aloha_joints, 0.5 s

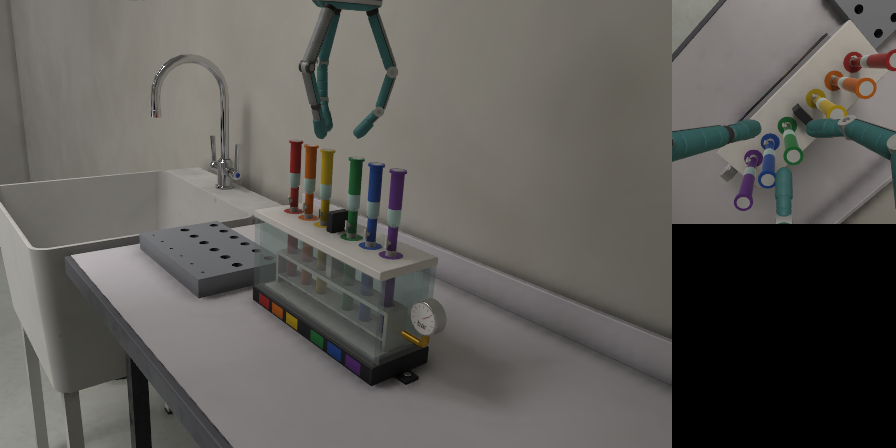R joints 101 84 -90 106 96 -98 22, 462 -533 310, 2 5 -100, 100 1 2, 45, tips 0 -30 200, 25 14 200, -25 14 199. Torso joints 486. Base. Camera -127 -972 411, 77 56 -30, 60 -80 5
[1.768, 1.463, -1.569, 1.847, 1.677, -1.715, 0.389, 0.26, 0.000, -0.030, 0.200, 0.025, 0.014, 0.200, -0.025, 0.014, 0.199, 0.486, 0.000, 0.000, 0.000]

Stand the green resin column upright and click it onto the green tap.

[1.820, 1.602, -1.469, 2.166, 1.794, -1.822, 0.594, 0.46, 0.000, -0.046, 0.200, 0.040, 0.024, 0.200, -0.040, 0.024, 0.199, 0.486, 0.000, 0.000, 0.000]
